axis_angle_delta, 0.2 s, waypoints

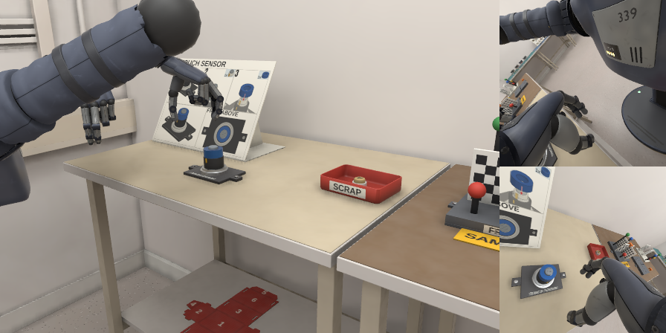R 486 -124 1022, 0 0 -100, 90 -44 0, 75, tips 15 2 124, 24 92 126, 6 92 125, -10 40 66, -21 39 59. L 295 32 975, 0 -1 -100, 25 97 -1, 39, tips 15 -20 125, 24 -74 126, 6 -74 125, -10 -40 66, -21 -39 60. Base. Camera 30 -1017 1209, 53 79 -30, 82 -57 -3

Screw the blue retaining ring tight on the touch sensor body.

done
